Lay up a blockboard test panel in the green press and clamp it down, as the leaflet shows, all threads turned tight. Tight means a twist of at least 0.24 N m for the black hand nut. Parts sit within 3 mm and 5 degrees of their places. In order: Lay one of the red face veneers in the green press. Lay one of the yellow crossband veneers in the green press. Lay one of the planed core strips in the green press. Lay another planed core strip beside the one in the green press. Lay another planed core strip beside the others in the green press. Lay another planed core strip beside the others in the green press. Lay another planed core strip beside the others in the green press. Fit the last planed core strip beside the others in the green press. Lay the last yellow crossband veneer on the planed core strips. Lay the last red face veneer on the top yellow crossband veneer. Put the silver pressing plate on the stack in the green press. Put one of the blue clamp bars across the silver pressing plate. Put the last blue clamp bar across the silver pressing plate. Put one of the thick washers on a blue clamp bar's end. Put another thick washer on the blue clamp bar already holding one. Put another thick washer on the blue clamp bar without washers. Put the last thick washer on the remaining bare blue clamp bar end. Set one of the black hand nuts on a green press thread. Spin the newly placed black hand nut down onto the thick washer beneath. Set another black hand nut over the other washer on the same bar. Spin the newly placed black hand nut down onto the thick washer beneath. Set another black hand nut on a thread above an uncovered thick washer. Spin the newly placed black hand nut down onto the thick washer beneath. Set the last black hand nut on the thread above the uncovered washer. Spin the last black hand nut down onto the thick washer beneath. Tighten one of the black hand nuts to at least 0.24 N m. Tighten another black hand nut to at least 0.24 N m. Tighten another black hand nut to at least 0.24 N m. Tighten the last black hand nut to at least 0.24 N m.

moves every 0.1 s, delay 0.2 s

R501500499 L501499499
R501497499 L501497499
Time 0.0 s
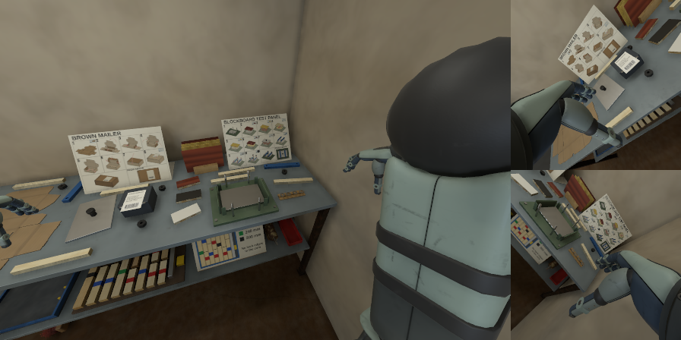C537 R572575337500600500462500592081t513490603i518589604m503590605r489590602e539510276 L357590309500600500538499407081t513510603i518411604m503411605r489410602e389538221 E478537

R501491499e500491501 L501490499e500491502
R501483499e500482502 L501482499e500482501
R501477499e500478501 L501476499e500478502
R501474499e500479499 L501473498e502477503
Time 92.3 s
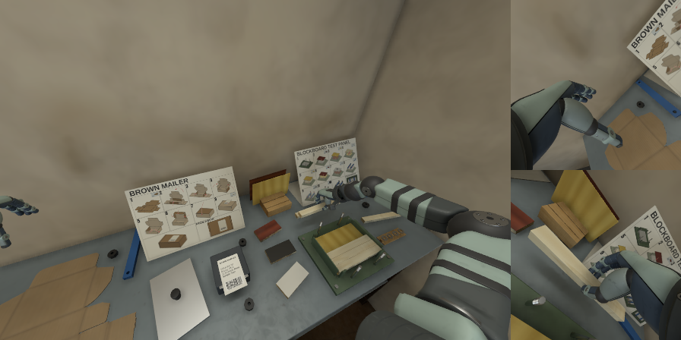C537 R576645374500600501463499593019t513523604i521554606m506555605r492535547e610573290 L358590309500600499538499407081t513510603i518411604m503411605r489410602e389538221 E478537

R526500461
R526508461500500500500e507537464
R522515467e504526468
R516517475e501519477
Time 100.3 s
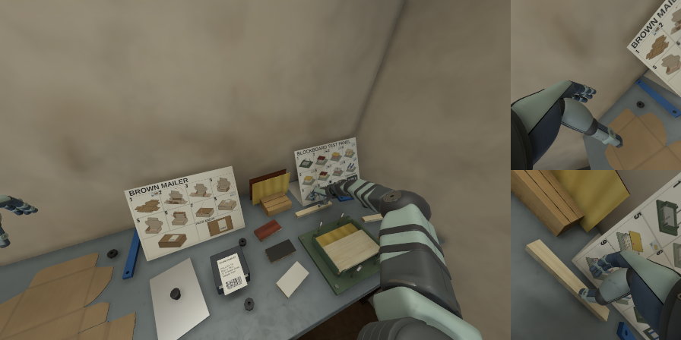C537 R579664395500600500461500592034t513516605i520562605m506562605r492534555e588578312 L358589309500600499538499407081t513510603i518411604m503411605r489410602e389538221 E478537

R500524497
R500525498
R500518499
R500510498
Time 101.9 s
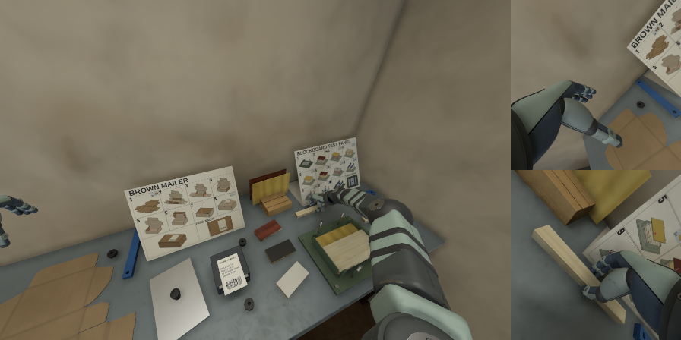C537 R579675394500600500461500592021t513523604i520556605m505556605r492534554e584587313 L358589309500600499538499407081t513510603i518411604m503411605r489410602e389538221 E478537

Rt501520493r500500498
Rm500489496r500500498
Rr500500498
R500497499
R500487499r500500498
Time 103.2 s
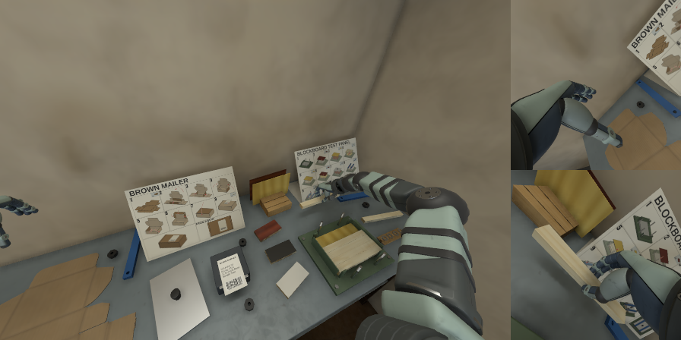C537 R581650389500600501460500592020t513523604i520556605m506555605r492535547e597569304 L358590309500600499538499407081t513510603i518411604m503411605r489410602e389538221 E478537

R512483453499498501500
R513492452499498500500
R511499456e511550465
R510511465499499500500e505534473
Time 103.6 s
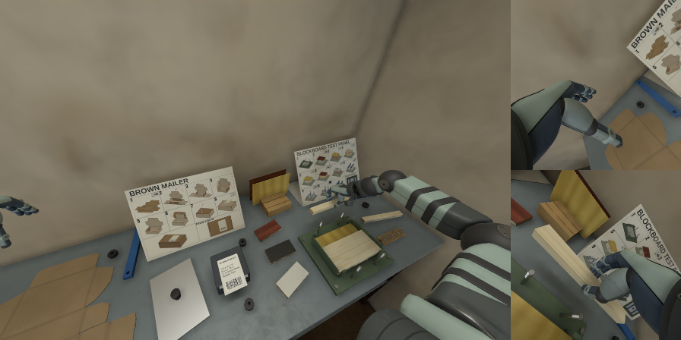C537 R586640371499600500459499591020t513523604i520556605m506555605r491536547e614578284 L357590309500600499538499407081t513510603i518411604m503411605r489410602e389538221 E478537

R508520476
R504520487
R502516494500500499500
R501510497
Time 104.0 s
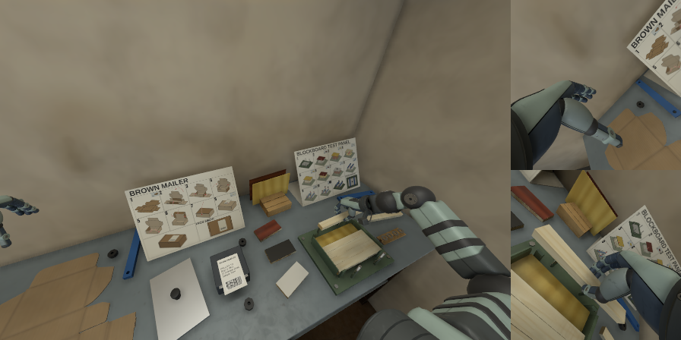C537 R590643356499600500458500591020t513523604i520556605m506555605r491536547e616596271 L357590309500600499538499407081t513510603i518411604m503411605r489410602e388538222 E478537

R501504498
hold
hold
hold
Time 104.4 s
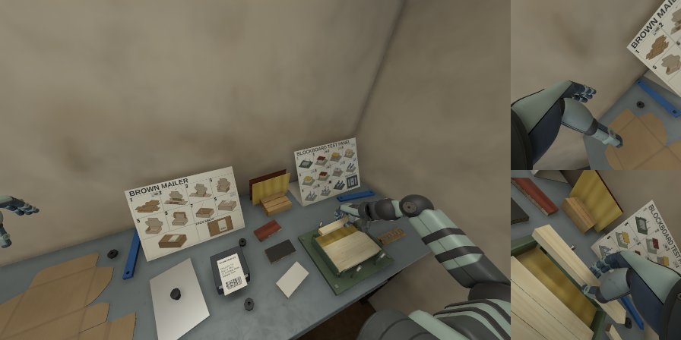C537 R591649354500600500457500591020t513523604i520556605m506555605r491536547e616599269 L357590309500600499538499407081t513510603i518411604m503411605r489410602e388538221 E478537

R499512499500501500500
R499524499
R500527499500502500500
R500524499e497509499
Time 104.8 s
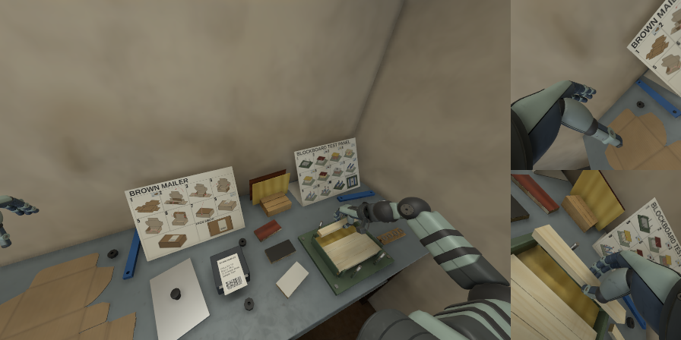C537 R591653355500600500458500591020t513523604i520556605m506555605r491536547e617599269 L357590309500600499538499407081t513510603i518411604m503411605r489410602e389538221 E478537

R500519499
R500514499
R500512498
R501513498
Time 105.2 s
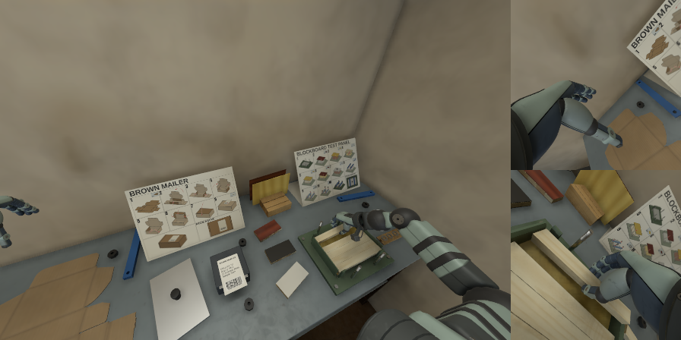C537 R591663355500600500460500591020t513523604i520556605m506555605r491536547e616602269 L357590309500600499538499407081t513510603i518411604m503411605r489410602e389538221 E478537

R501510500e500499501
R501502500e503490501
Rt500519494e504487502
Rt500509498i499496499m500495498
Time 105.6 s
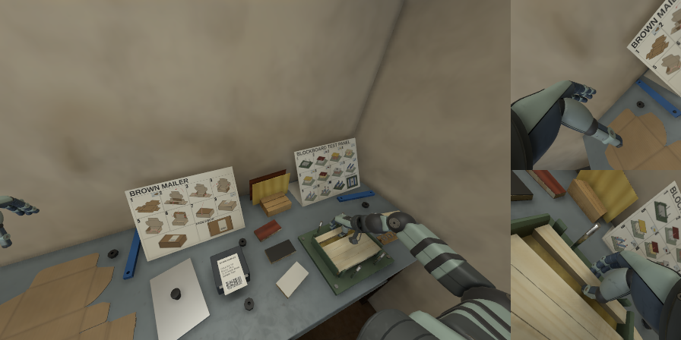C537 R591667355500600500460500591019t513523604i520555605m506555605r491536547e615603269 L357590309500600499538499407081t513510603i518411604m503411605r489410602e389538222 E478537

Rt500499500i500500501m500499500
Ri500501500m500501500
hold
Rt500500499i500501500m500501500
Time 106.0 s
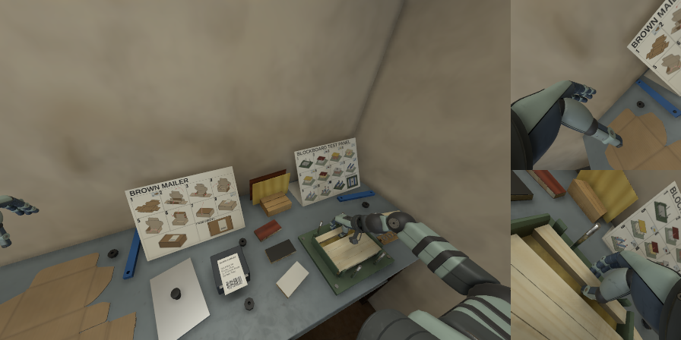C537 R591666355500600500460500591022t513522604i520556605m506556606r491536547e617599269 L357590309500600499538499407081t513510603i518411604m503411605r489410602e389538222 E478537

Rt500499500i500502500m500502500
Rt500496500i500504500m500504500
hold
Ri500502500m500503500r500499503
Rr501498505
